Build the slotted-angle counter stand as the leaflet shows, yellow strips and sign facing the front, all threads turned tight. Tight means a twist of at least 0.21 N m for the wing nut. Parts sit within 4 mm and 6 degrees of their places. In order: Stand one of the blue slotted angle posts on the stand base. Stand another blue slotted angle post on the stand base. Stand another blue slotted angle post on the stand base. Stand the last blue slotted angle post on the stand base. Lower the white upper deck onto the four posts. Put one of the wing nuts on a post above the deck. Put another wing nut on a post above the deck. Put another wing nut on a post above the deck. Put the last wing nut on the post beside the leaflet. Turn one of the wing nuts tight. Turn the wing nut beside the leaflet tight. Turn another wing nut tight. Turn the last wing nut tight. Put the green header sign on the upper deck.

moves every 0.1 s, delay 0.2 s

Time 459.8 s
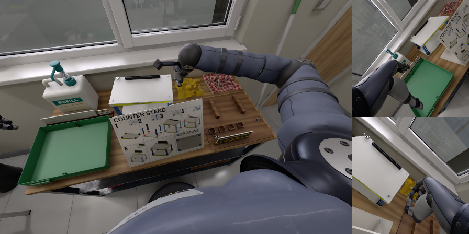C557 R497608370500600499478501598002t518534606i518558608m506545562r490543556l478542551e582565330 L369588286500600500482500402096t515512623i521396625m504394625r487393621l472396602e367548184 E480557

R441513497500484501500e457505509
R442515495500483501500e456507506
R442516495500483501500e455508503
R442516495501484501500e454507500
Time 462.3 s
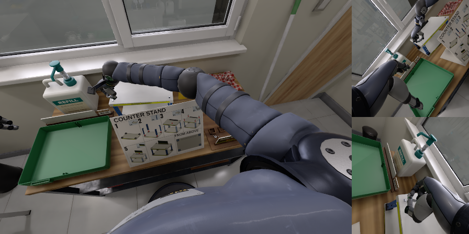C557 R414629366500600500415500553002t518534606i518558608m506545562r490543556l478542551e511570327 L369588286500600500482500402096t515512623i521396625m504394625r487393621l472396602e367548185 E480557

R500511500
R500508500
R500505500
R500503499
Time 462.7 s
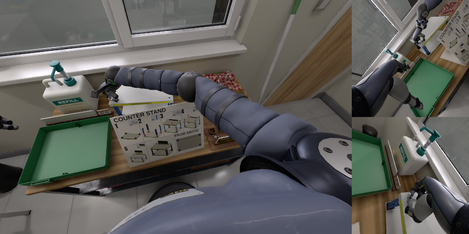C557 R415635366500600500415500553002t517534606i519557607m506545562r490543556l478542551e510573326 L369588286500600500482500402096t515512623i521396625m504394625r487393621l472396602e367548184 E480557

hold
hold
hold
hold
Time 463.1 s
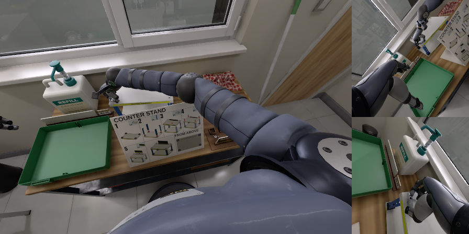C557 R415635366500600500415500553003t517533607i519557607m506545562r490543556l478542551e510574326 L369588286500600500482500402096t515512623i521396625m504394625r487393621l472396602e367548184 E480557

R501500500t501505498i500494497
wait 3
Rt501503498i501495497
R501499500t501501499i501497499m500500502r500499501l500500501
Rm500499503r500499502l501499502
R501498500m500499503r500499503
Rm500499502l501499502
hold
hold
